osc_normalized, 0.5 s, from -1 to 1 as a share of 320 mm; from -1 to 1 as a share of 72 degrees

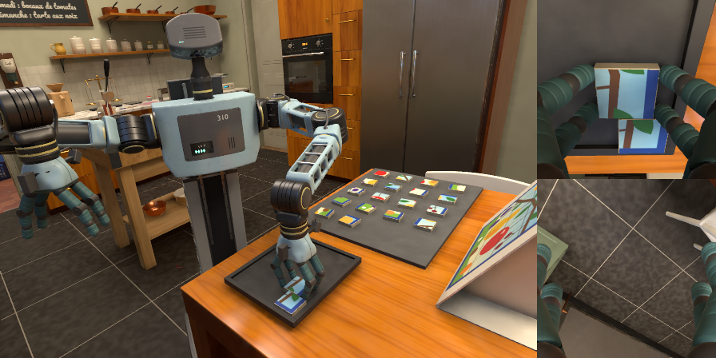R 451 -362 261, 0 0 -100, 43 91 0, 112, tips 19 -66 131, 19 66 131, -19 66 131, -19 -66 131. L 550 66 35, 2 1 -100, 90 43 2, 47, tips 19 32 131, 19 -32 131, -19 -32 131, -19 32 131. Base. Camera 1089 -172 526, -88 31 -36, 36 93 -9

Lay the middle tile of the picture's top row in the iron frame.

[0.000, 0.000, 0.000, 0.000, 0.000, 0.000, -1.00, 0.000, 0.000, 0.000, 0.000, 0.000, 0.000, 0.000, 0.000, 0.000, 0.000, 0.000, 0.000, 0.058, 0.018, 0.011, 0.029, -0.067, -0.003, 0.03, 0.000, 0.006, 0.000, 0.000, -0.006, 0.000, 0.000, -0.006, 0.000, 0.000, 0.006, 0.000, 0.000, 0.000, 0.000]
